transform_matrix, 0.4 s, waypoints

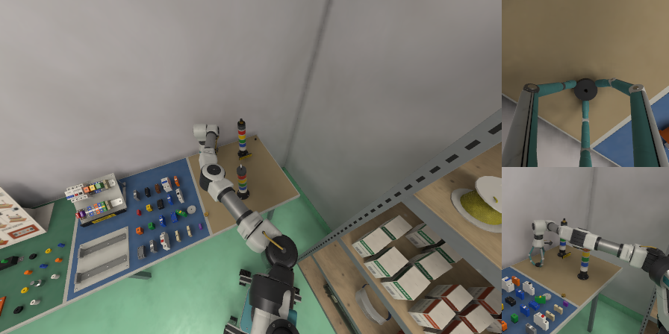R 609 -706 15, 0 1 -100, 59 80 0, 44, tips 0 -27 199, 25 14 199, -25 15 199. Base. Head -74 53. Camera 132 -82 948, 17 -57 -80, -96 -28 0
matrix: -0.804 0.594 -0.001 0.609 0.594 0.804 0.007 -0.706 0.005 0.005 -1.000 0.015; gripper: 0.044; thumb: 0.000 -0.027 0.199; index: 0.025 0.014 0.199; middle: -0.025 0.015 0.199
base: 0.000 0.000 0.000
head: -1.288 0.923

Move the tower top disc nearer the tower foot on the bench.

matrix: -0.804 0.594 -0.001 0.573 0.594 0.804 0.007 -0.684 0.005 0.005 -1.000 0.087; gripper: 0.029; thumb: 0.000 -0.017 0.197; index: 0.011 0.006 0.196; middle: -0.011 0.007 0.195
